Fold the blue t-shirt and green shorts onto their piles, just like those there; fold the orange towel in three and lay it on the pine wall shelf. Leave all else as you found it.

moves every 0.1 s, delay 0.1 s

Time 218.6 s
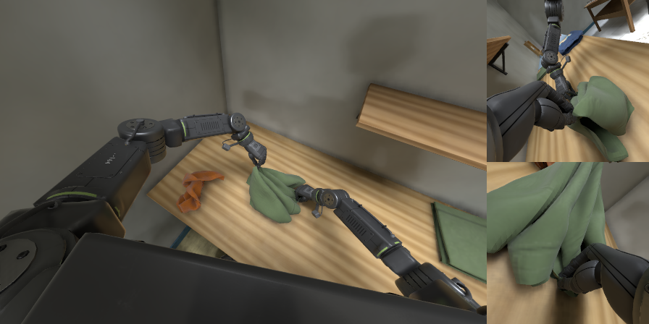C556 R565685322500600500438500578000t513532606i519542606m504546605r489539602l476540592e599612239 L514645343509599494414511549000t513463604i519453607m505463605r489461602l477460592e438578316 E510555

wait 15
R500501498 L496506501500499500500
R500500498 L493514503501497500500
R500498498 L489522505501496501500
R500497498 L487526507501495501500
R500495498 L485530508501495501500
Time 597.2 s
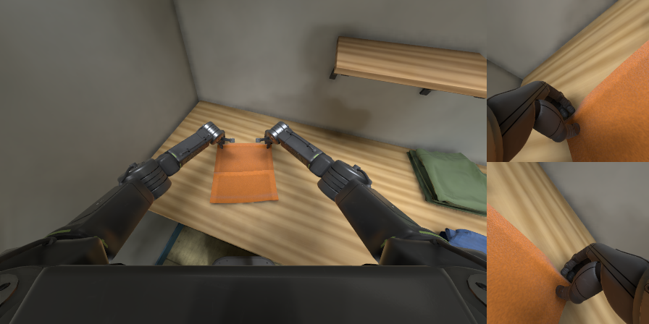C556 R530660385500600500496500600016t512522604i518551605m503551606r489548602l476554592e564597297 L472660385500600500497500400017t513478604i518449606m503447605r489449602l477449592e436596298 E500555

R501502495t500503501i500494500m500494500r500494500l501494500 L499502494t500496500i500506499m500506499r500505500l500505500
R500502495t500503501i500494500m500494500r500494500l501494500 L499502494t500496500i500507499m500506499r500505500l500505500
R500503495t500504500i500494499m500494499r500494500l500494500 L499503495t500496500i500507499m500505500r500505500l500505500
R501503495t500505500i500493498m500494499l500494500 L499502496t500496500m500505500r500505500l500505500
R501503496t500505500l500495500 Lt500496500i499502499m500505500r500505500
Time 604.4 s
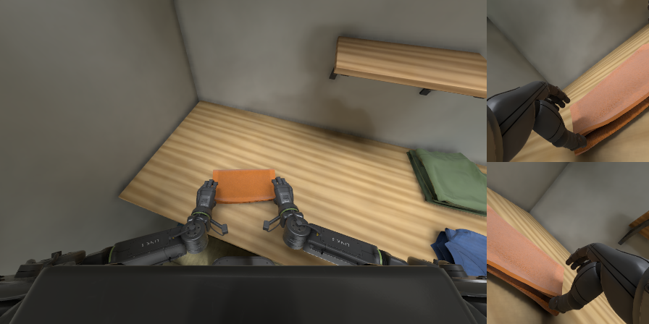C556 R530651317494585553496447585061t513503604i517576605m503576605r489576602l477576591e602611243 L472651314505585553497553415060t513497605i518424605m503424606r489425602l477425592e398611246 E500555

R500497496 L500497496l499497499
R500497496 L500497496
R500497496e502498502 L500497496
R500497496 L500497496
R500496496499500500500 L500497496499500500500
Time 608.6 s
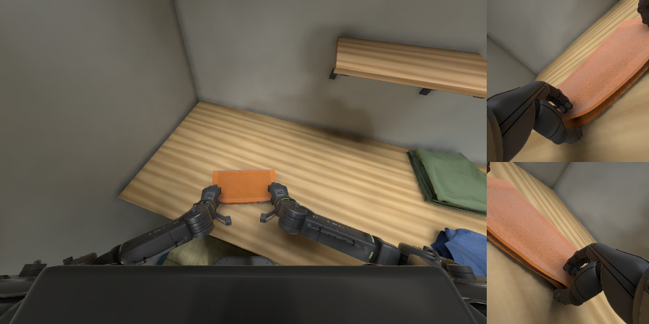C556 R528659315498598521491479597033t513516605i518561605m503562605r489560602l477574592e599612250 L473659313501598521495521402034t512485605i517439605m503438605r489441603l477426592e404616245 E500555

R499502501505500500500t500504500i500495500m500495500r500495500 L500502502505500499500t500495500i500505500m500505500r500506500
R500502501506500500500t500504500i500495500m500495500r500495500e501500498 L500502501506500499500t500495500i500505500m500506500r500506500
R500502501506500500500t500505500i500494500m500495500r500495500 L499502501506500499500i500506500m500506500r500506499
R500502502507500501500i500494500m500494500r500494500 L499502501507500500500t500495500i500506500m500506500r500507499
R500503502507500501500t500505500i500494500m500494500r500494500 L500502502507500500500t500495500i500506500m500506500r500506500
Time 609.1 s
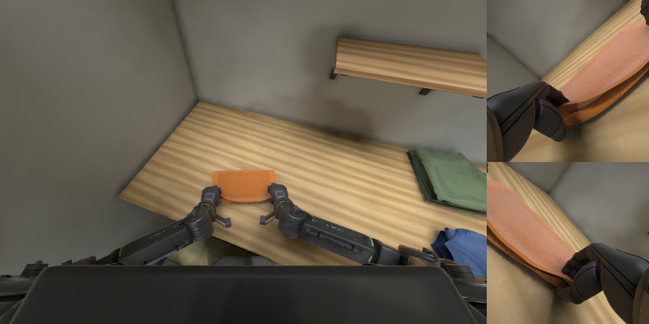C556 R528659316498596529491471595024t512519605i517555606m503556606r489552602l477575591e599612249 L473659314502596529495529404022t512480605i517446606m503445606r489449602l477425591e404617244 E500555

R500503502507500501500t500506500i500493500m500494500r500494500 L500502502508499500500t500495500i500507500m500506500r500505500
R500503502508500500500i500493499m500493499r500494500 L500502502508499500500t500495500i500507499m500507499r500506500
R500503502508500500500t500505500i500492499m500493499r500494500 L500502502508500500500t500494500i500508499m500507499r500506499
R500503502509500501500t500506500i500492499m500492499r500494500 L499503502508500500500t500493500i500508499m500507499r500506499
R501503502507500501500t500501499m500493499r500494499 L499503502507500500500t500497499i500508499m500507499r500506499
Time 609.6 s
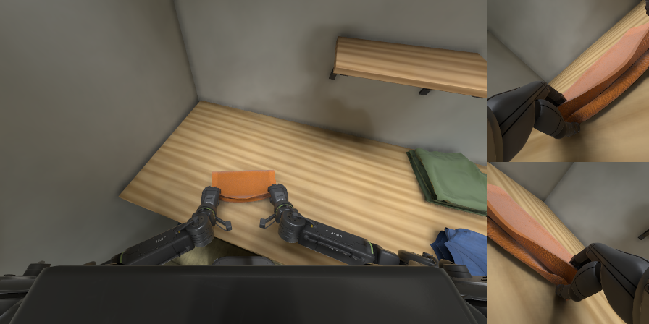C556 R527659317496592539491461592013t513523605i518547606m503549606r489544603l477575591e599613247 L474659315502592539495539408012t512477605i518452606m503452606r489457603l477425591e405617241 E500555

Ri500492498m501493499 Li500504499m500508499
Ri500492498m501492499 Lm500508499
Rt500501500i500497499 Lt501490498i499507498m501504498l500501500
Rt500507499i499495498m500497498l500499500 Lt502478494i499512496m501506496l500502501
Rt501520495i498489496m500493496l500498501 Lt504468488i498517492m501508494
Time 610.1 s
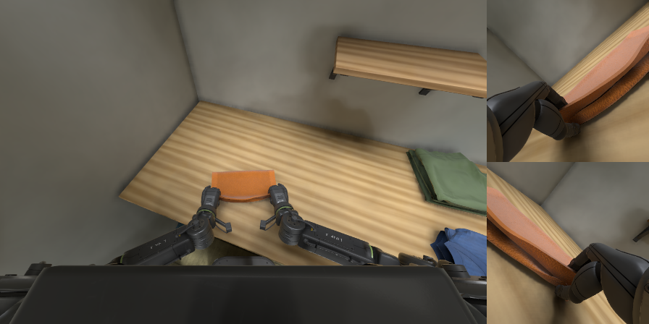C556 R527658317495590543492457590009t513521605i518543606m503543607r489539602l477575591e599613246 L474658315502590544495544410009t512478605i518456606m503456607r489460602l477426592e405618240 E500555

Rt503530489i498484493m501490494l500498501 Lt504466485i498519491m501510494
Rt503531487i498483492 Lr502505498l501500500
Rt503530487i498482491m501489494l501500500
hold
Li499519491
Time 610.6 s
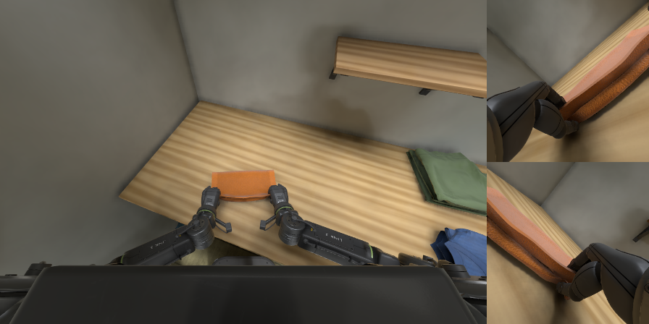C556 R527658317495590543492456590004t514526604i518543606m505543606r489539602l477574592e599613246 L474659315502590544495544410006t512474605i517456606m505456606r489460603l477426592e405618240 E500555

hold
R500501501501500500500 L499500501501500499500e498498503
R500497503502500500500 L499496502502500499500
R501493504503500500500 L499491504503500500500
R501488506504500500500 L499487505503500500500
R501485506504500500500 L500484506504500500500
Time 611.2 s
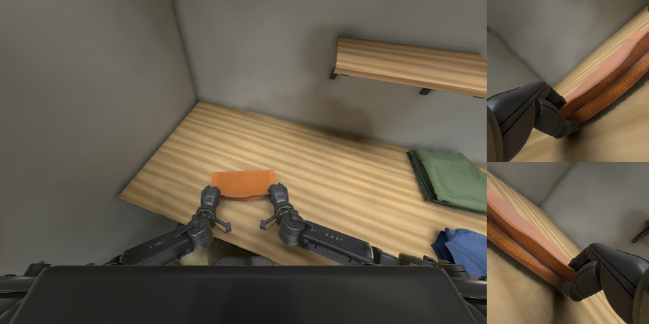C556 R528657318495589545492454589004t514527604i518543606m506544607r489538602l477574592e599613245 L473657315502589546495546411006t512474605i517456606m505456606r490461603l477426592e404617240 E500555

R500482506505500500500 L500483506505500500500
R500481506505501500500 L499481506506500500500
R500480506506500500500 L499480506506500499500
R500480506506500501500 L499480506505500499500
R501481506506500501500 L499481506505500499500
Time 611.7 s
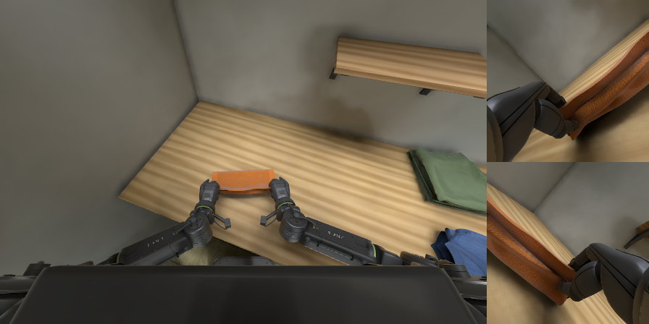C556 R528650321495586551492449585004t514527604i518544606m506544607r489538602l477574592e599613246 L473650318503586552495552414005t512474605i517456606m505456606r490461603l477426592e404617240 E500555

R501482506505500501500e503497505 L500482506505500500500
R500483505505500500500e503497506 L500483505505500500500
R500485504504500500500 L500485504505500500500
R500486504504500500500 L499486504504500500500
R501490503 L499490502
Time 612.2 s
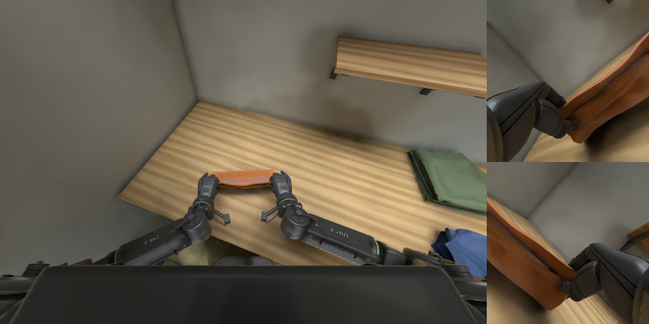C556 R528642323495582557492443582004t514528604i518544606m506544607r489538602l477574592e601612247 L473642321503582557495557418005t512474605i517456606m505456606r490461603l477426592e403616241 E500555

hold
L500498500501499500500
R500499499
hold
hold
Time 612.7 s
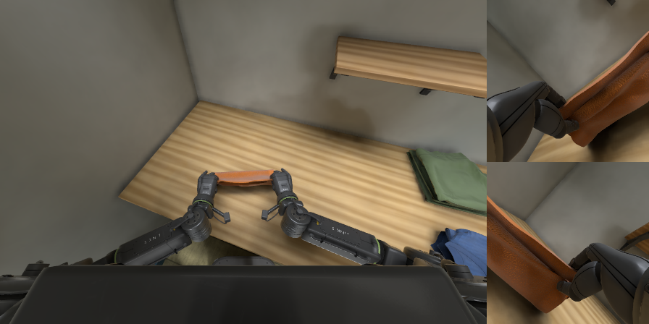C556 R528640324495581558492441581004t514528604i518544606m506544607r489538602l477574592e601611248 L473640322503581559496559419005t512474605i517456606m505456606r489461603l477426592e403616242 E500555

hold
R500492503501500500500 L500492503501501500500e497497506
R500484506502500500500 L500484507502501500500e497496509
R500477510504501500500 L500477511503501500500e497496512
R500474512504501501500 L500474513504500499500e499497512
R500471513504501501500 L500471514504500499500
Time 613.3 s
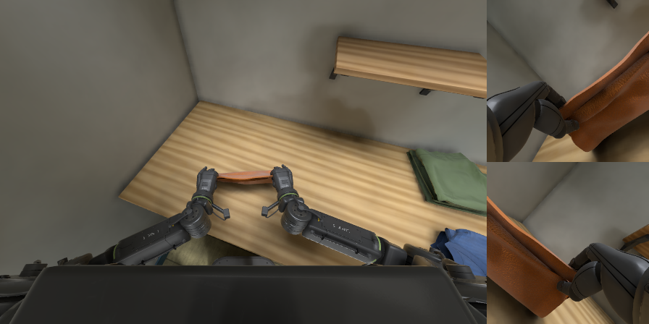C556 R528636327495580560493440579004t514528604i518544606m506544607r489538602l477574592e601611249 L473636324503580560495560420005t512474605i517456606m505456606r489461603l477426592e403615244 E500555

R500469514504500501500 L500469515505500500500
R500467515505500500500 L500467516505501500500
R500466516505500500500 L500465517505501500500
R500463517506501500500 L499463518505501500500
R500462517506501500500e499494519 L500463519505500499500e501495522
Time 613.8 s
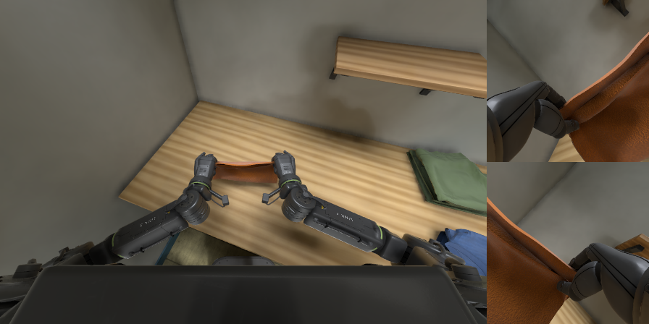C556 R528622333495576565494435576004t514528603i519544606m506544607r489538602l477574592e601610254 L473622332504576565495565424005t512474605i517456606m505456606r489461603l477426592e403614250 E500555

R500460518506501501500 L500461519506500499500
R500459519505500501500 L500460520506500500500
R500459519505500500500 L499459521505500500500
R500458519504500500500 L499458521504500500500
R500457520504500500500 L499457521504500499500e504489529
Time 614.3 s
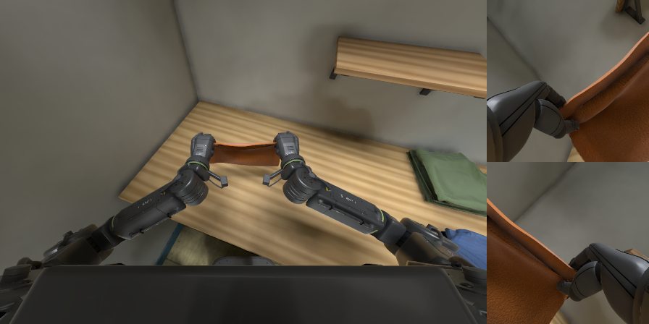C556 R528606342495571570495430571004t514528603i519544606m506545607r489538602l477574592e600607262 L473606341504571570495570429005t513474605i517456606m505456606r489460603l477426592e404612259 E500555

R500457521504500500500 L500457521504501499500
R500457521504500500500e495487527 L500457522504500500500
R499457520505500501500e494485527 L499457522505500500500
R499458520505500501500 L499457521505500500500
R500459519 L499458520
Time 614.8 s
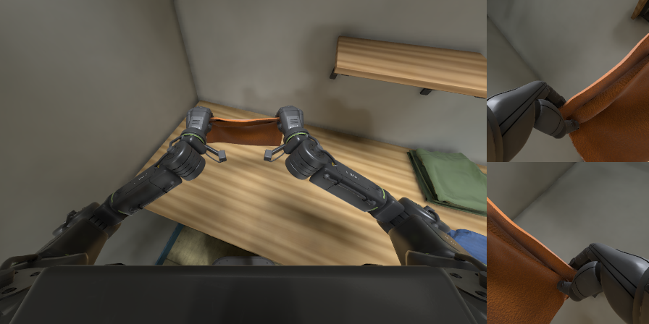C556 R528588351495567574495426567004t514528603i519544606m506545607r489538602l477574592e597602273 L473588350505567574495574433005t512474605i517456606m505456606r489460603l477426592e406607271 E500555

R500459519504500500500 L499459520504500500500
R500460519504500500500 L499460520504500500500
R500462519504500500500 L499462519504500499500e506482523
R499463518504500500500 L499463518504500499500
R499465516504500500500 L499465517504500499500
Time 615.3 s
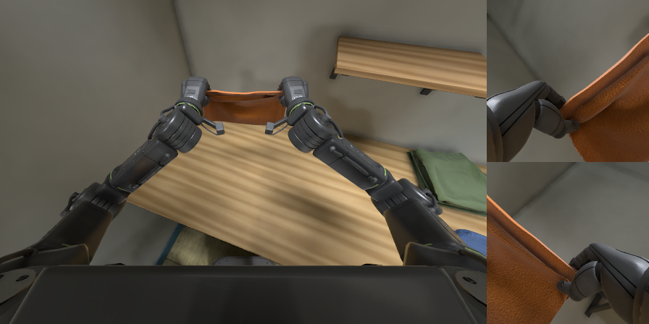C556 R527572360495564577495423563004t514528603i519544606m506545607r489538602l477574592e594596282 L473571359505564577496577436005t513474605i517456606m505456606r489460603l477426592e409601282 E500555

R499467515e493483518 L499467516504500500500
R500469515503500501500e494484516 L499469515
R500471514503500501500e494484515 L500470514503500500500
R500473513503500501500 L500473513503501500500
R500475511503500500500 L500476512
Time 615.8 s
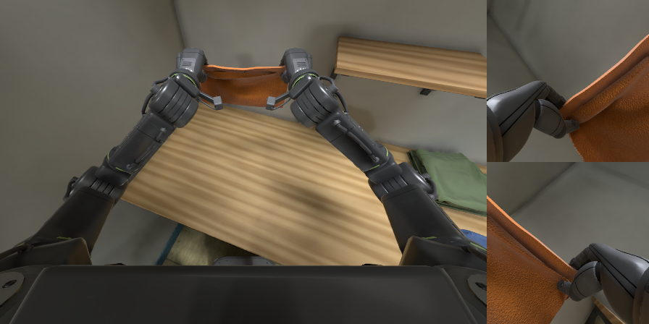C556 R527558367494560580496420560004t514529603i519545606m506545607r489538602l477574592e591590290 L473558366505560579496580440005t513474604i517456606m505456606r489460603l477426592e412593290 E500555

R499483507 L499483507
hold
R500496499
hold
L500499499
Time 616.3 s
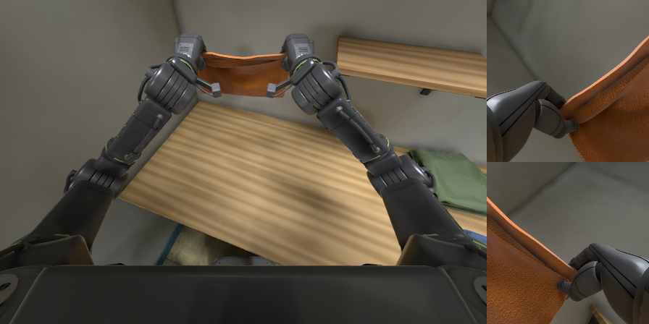C556 R527553369494559581496419559004t514529603i519545606m506545607r489538602l477574592e590586293 L472553369506559580495580441005t513473604i517456606m505456606r489460603l477426592e413590293 E500555

hold
hold
hold
hold
R500496499e499497501 L500496498e500496500
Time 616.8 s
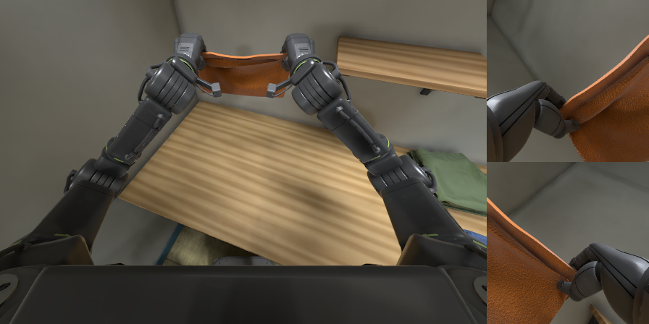C556 R527553369494559581496419559004t514529603i519545606m506545607r489538602l477574592e590586293 L472553369506559580495581441005t513473604i517456606m505456606r489460603l477426592e413590293 E500555

R500490499e499491501 L500490498e500490500
R500482499e499482501 L500482498e500482500
R500474498e499476501 L500474498e500476501
R500468498e498471503 L500467498e501472502
R500468498e498471502 L500468499e501472502
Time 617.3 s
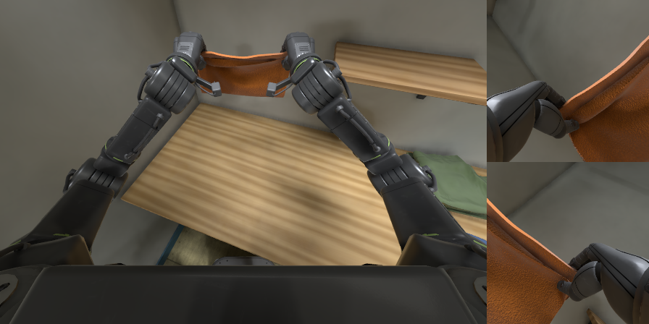C556 R527553369494559581496419559004t514529603i519545606m506545607r489538602l477574592e590587293 L473553369506559580495581441005t513473604i517456606m505456606r489460603l477426592e413591293 E500555

R500469498e499472502 L499469499e501472501
R500473499e499474500 L500473499e500474500
R500473499e499474500 L500473499e500474500
R500473499e499474500 L500474498e500474500
R500473498e499474500 L500473498e500474500
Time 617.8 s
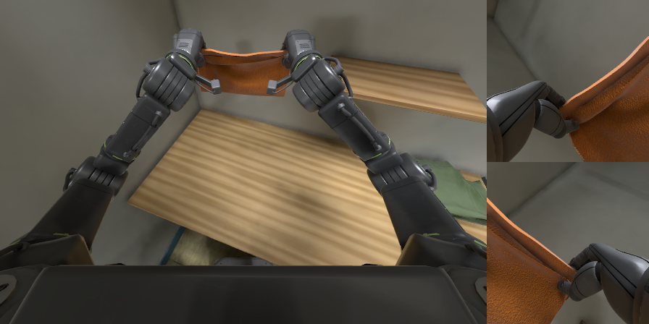C556 R527552369494559581496419559004t514529603i519545606m506545607r489538602l477574592e589585293 L472551369506559580495581441005t513473604i517456606m505456606r489460603l477426592e413589293 E500555

R500473498e500474500 L500473498e500474499
R500472498e499472501 L500471499e501473500
R500472498e500472501 L500472499e501473500
R500472498e499473501 L500473499e500474500
R500474499e499474500 L500474498e500475499
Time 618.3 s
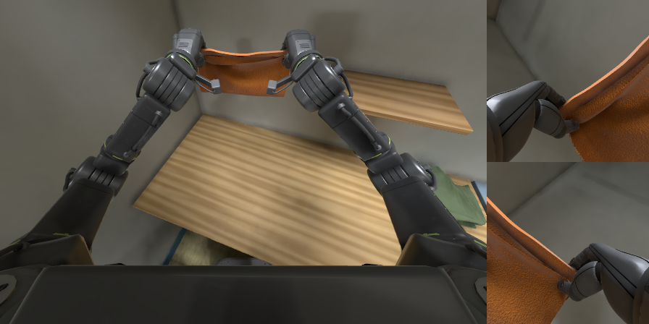C556 R527551369494559581496419559004t514529603i519545606m506545607r489538602l477574592e589586293 L472551369506559580495581441005t513473604i517456606m505456606r489460603l477426592e413590294 E500555

R500476499e500475499 L499477498e499476498
R500482499e500479498 L499482498e499480497
R500489498e500487498 L500489498e499487498
hold
L500498499501500500500
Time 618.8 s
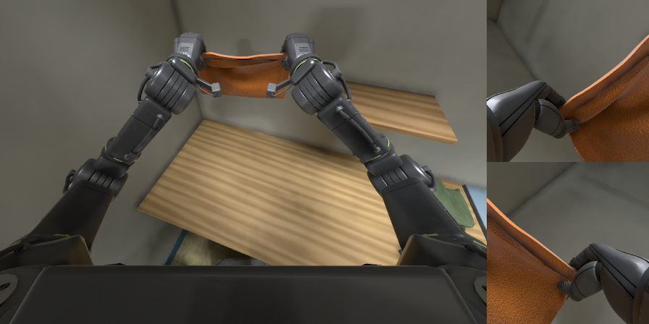C556 R527553369494559581496419559004t514529603i519545606m506545607r489538602l477574592e590586293 L472553369506559580495581441005t513473604i517456606m505456606r489460603l477426592e413590293 E500555

hold
hold
hold
hold
hold
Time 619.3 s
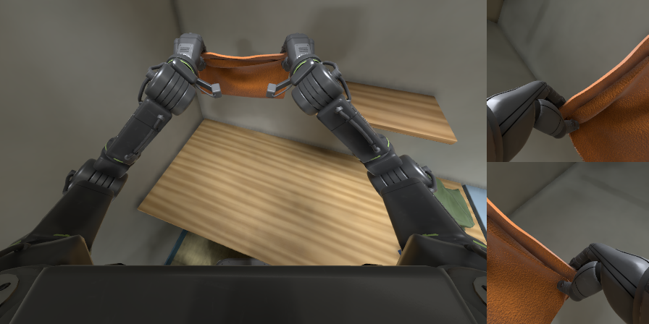C556 R527553369494559581496419559004t514529603i519545606m506545607r489538602l477574592e590586293 L472553369506559581495581441005t513473604i517456606m505456606r489460603l477426592e413590292 E500555

hold
hold
hold
hold
hold
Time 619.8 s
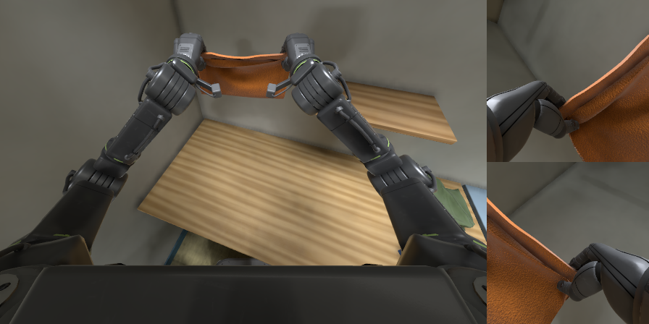C556 R527553369494559581496419559004t514529603i519545606m506545607r489538602l477574592e590586293 L472553369506559581495581441005t513473604i517456606m505456606r489460603l477426592e413590292 E500555

hold
hold
B500498499
B500491493
B499481485
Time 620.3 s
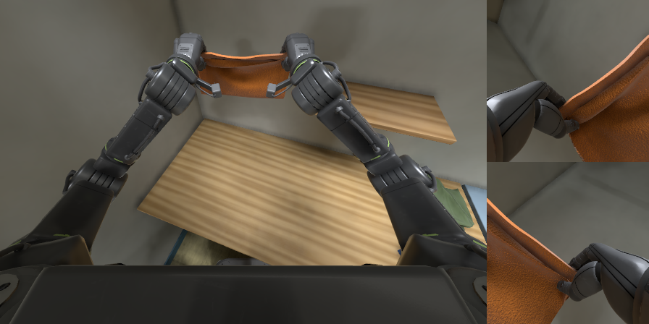C556 R527553369494559581495419559004t514529603i519545606m506545607r489538602l477574592e590586293 L473553369506559581495581441005t513473604i517456606m505456606r489460603l477426592e413590292 E500555

B497469476
B496458468
B496449462
B495444457
L501499498500499500500 B495440454
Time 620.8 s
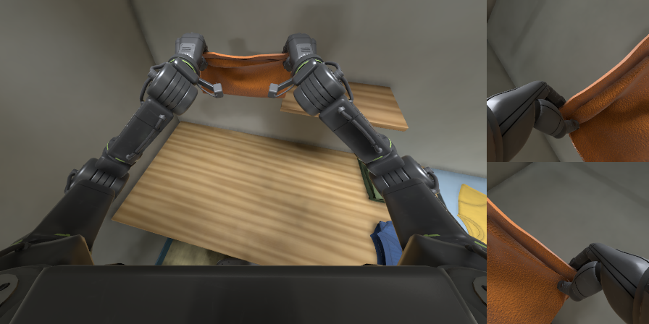C556 R528553369494559581496419559004t513529603i519545606m506545608r489538602l477574592e587586294 L473553369506559581495581441005t513473604i517456606m505456606r489461603l477426592e410590291 E500555

B494439453
B494440454
B495444457
L499498497 B496450462
B497458468
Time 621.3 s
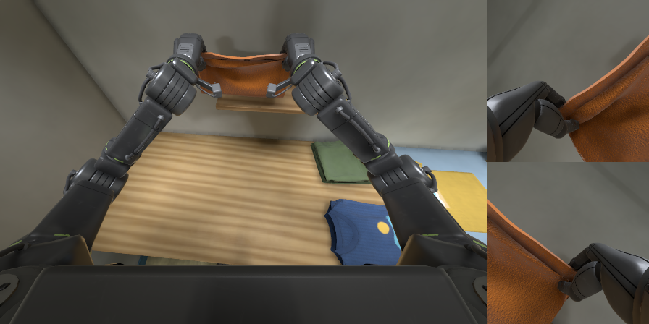C556 R527553369494559581496419559004t513529603i519544606m506545608r489538602l477574592e585586294 L472553369505559581495581441005t513474605i517456606m505456606r490461603l477426592e408590291 E500555

B497468475
B498479483
hold
hold
hold
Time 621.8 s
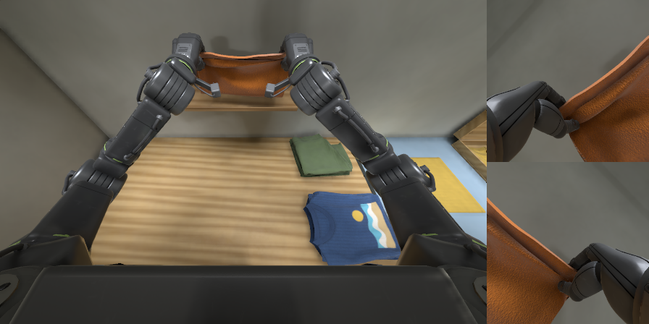C556 R526553369494559581496419559004t513529603i519544606m506545608r489538602l477574592e587586293 L471553369505559581495581441005t513474605i517456606m505456606r490461603l477426592e410590293 E500555

hold
hold
hold
hold
hold
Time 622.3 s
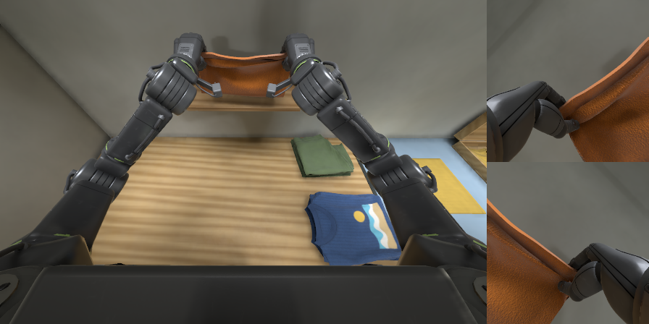C556 R527553369494559581496419559004t513529603i519544606m506545608r489538602l477574592e590586293 L473553369506559581496581441005t513474605i517456606m505456606r490461603l477426592e413590293 E500555

hold
hold
hold
hold
hold
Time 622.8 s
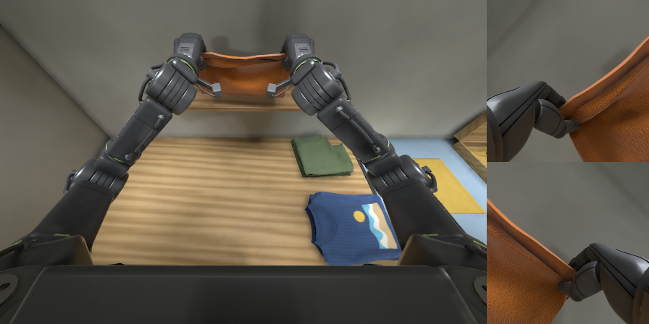C556 R527553369494559581496419559004t513529603i519544606m506545608r489538602l477574592e590586293 L472553369506559581496581441005t513474605i517456606m505456606r490461603l477426592e413590293 E500555

hold
hold
hold
hold
hold
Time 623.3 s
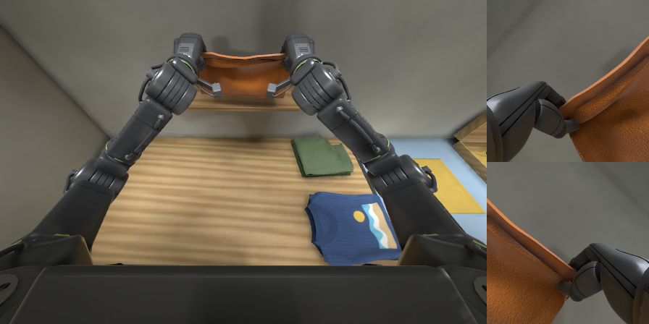C556 R527553369494559581496419559004t513529603i519544606m506545608r489538602l477574592e590586293 L472553369506559581496581441005t513474605i517456606m505456606r490461603l477426592e413590293 E500555

hold
hold
hold
hold
hold
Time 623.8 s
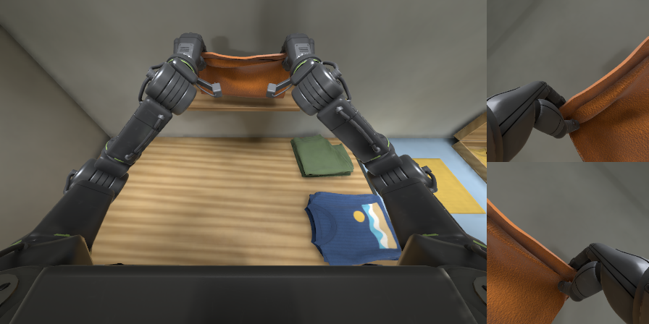C556 R527553369494559581496419559004t513529603i519544606m506545608r489538602l477574592e590586293 L472553369506559581496581441005t513474605i517456606m505456606r490461603l477426592e413590293 E500555

hold
hold
hold
hold
hold
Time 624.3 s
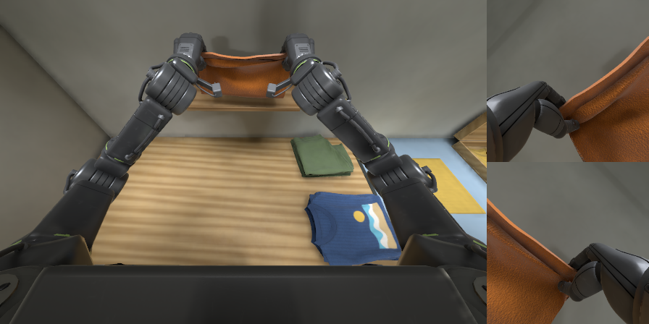C556 R527553369494559581496419559004t513529603i519544606m506545608r489538602l477574592e590586293 L472553369506559581496581441005t513474605i517456606m505456606r490461603l477426592e413590293 E500555

R500500505 L500500505
R500500512 L500500512
R501500519 L501500519
R501501522 L501500522500500500500
R501501525499500500500 L501501525
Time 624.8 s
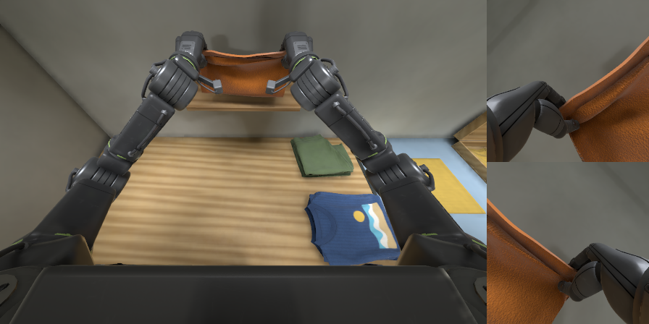C556 R527553374494559581496419559004t513529603i519544606m506545608r489538602l477574592e589586294 L473553374506559581496581441005t513474605i517456606m505456606r490461603l477426592e414589294 E500555

R501501526 L501501527
R501500528 L501501528500500500500
R501501530 L501501530
R501501532e489491510 L500501531499500500500
R501501532500500500500 L501501533
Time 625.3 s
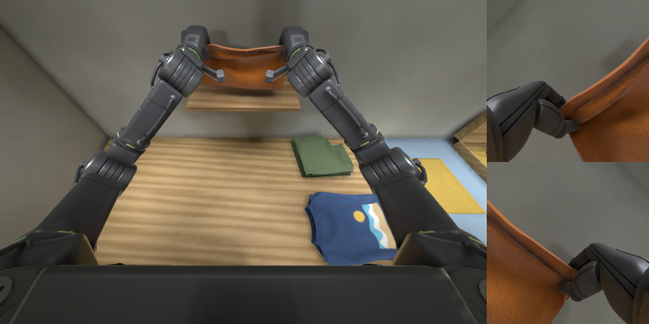C556 R528554386494560580495420560004t513529603i519544606m506545608r489538602l477574592e585584297 L473554386505560580496580440005t513474605i517456606m505456606r490461603l477426592e418587297 E500555

R501501533 L501501533
R501501532 L501501533e513486512
R501501532500500500500 L501501532500500500500e514485512
R501500531 L500500531
R501500530499501500500 L500500530
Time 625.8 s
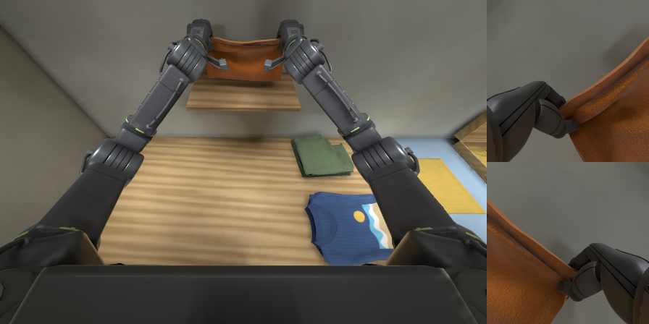C556 R528555400494561579495420560004t513529603i519544606m506545608r489538602l477574592e579580301 L473555400505561579496579439005t513474605i517456606m505457606r490461602l477426592e424582301 E500555

R501500529 L500500529500500500500
R501501527 L501501527
R501501525 L501501525
R501500522 L501500522500500500500
R501500518500500500500 L501500518
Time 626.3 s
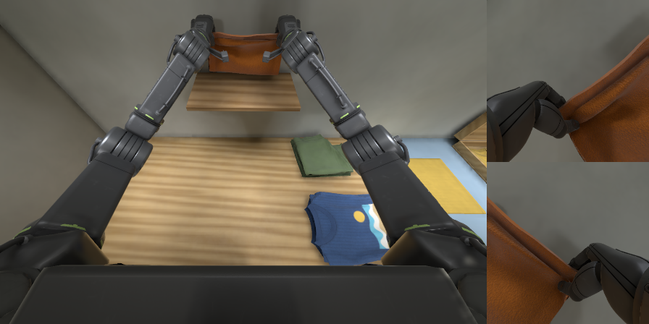C556 R528556413495561579496421561004t513529603i519544606m506545608r489538602l477574592e572575305 L474556413506561579496579439005t513474605i517456606m505457606r490461602l477426592e430577305 E500555

R500502511 L500502511
R500505504 L500505505499500500500
R500508500499500500500 L499508500
R500510497 L500510497
R500512496 L500512496499500500500
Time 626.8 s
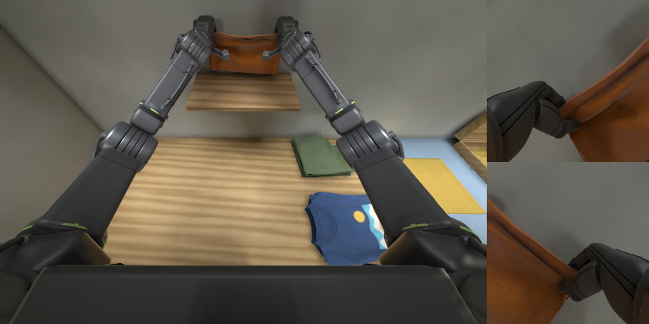C556 R529558417495562578496422562004t513529603i519544606m506545608r489538602l477574592e569573306 L474558417506562578496578438005t513474605i517456606m505457606r490461602l477426592e434574307 E500555

R500513495499500500500 L500513495
R500513493498500500500 L499514493498500500500
R500514489497500500500 L499514489497500500500
R500514485496500500500e509506496 L500514485496500501500
R500514482496500500500 L500514482496500501500
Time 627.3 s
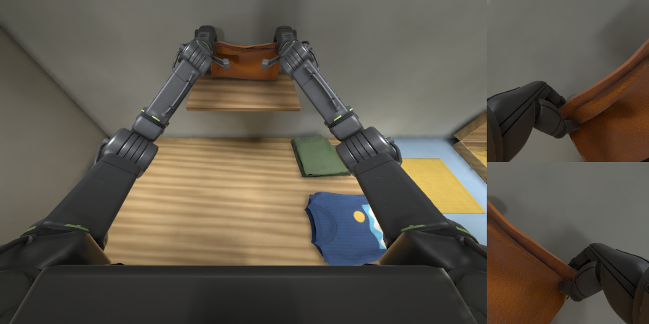C556 R528564415495564576496423564004t513528603i519544606m506545608r489538602l477574592e570577305 L474564415506564576496577436005t513474605i517456606m505457606r490462602l477426592e433578305 E500555

R500514481495500500500 L500514480496500501500
R500515481495500500500 L500515480495500500500
R500514481495500500500 L500515482495500500500e490507494
R500515482495500499500 L500514483495500500500
R500512484496500499500 L499512484496500500500
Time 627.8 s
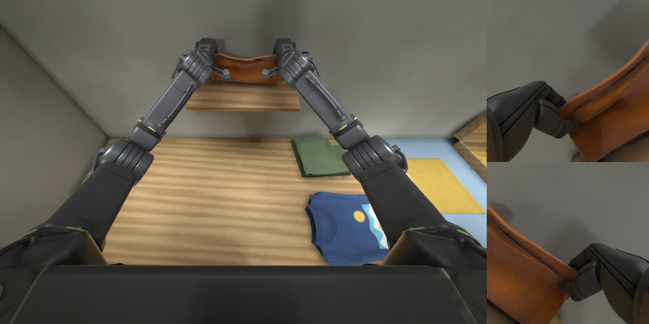C556 R528571408495569572496428569004t512528603i519544606m506545607r489538602l477574592e575581302 L474571408505569572495572431005t513474605i517456606m505457606r490462602l477426592e429583302 E500555

R500511486 L500511486497500500500
R500507490498500500500 L500507490
L500503494
L500501497499500500500
hold
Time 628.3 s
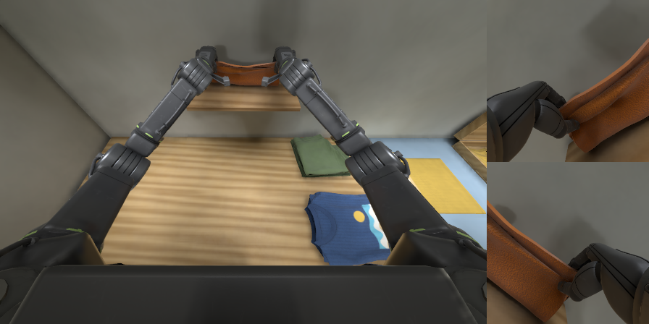C556 R528575404496572570495430572004t512528603i518544606m506545607r489538602l477574592e577584300 L474574404505571570495570429005t513474605i517456606m505457605r490462602l477426592e426586301 E500555

hold
hold
hold
L500498498
R500498497
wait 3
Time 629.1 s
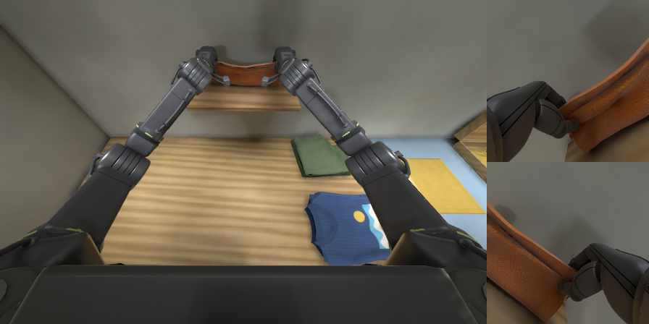C556 R528574403496572569495430572004t512528603i518544606m506545607r489538602l477574592e577583300 L474574404505572569495569428005t513474605i517456606m505457605r490462602l477426592e426586301 E500555

R500503495499500500500 L499502494499500500500
R500506491498500500500 L499506491498500500500
R500510487496500500500 L499510487497500501500
R500512485496500500500 L499512485496500501500
R501514484495500499500 L499514484495500501500
R501516483494500499500 L499516483494500500500
